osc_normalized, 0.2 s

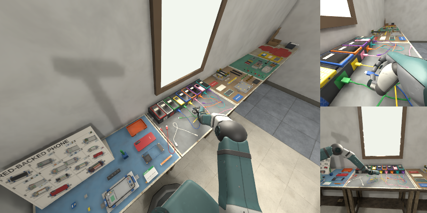R 611 522 49, 3 71 -70, 100 -5 0, 1, tips 17 36 106, 20 58 109, 7 46 62. Base. Head 52 50. Camera -14 234 825, 40 51 -77, 79 -61 0

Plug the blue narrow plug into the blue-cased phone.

[0.000, 0.000, 0.000, 0.000, 0.000, 0.000, 1.00, 0.000, 0.000, 0.000, 0.000, 0.000, 0.000, 0.000, 0.000, 0.000, 0.007, 0.000, 0.000, 0.000, 0.000]
